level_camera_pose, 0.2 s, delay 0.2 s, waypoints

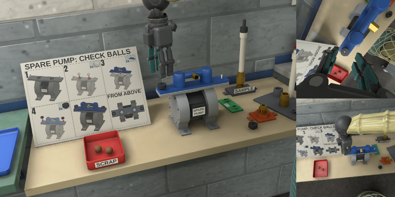R 14 373 953, 0 100 0, 52 0 -85, 50. Camera 1406, -3 45 89, 100 8 0
R503593488500600500552500415050

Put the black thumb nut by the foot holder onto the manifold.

R516591483501600500585499447050
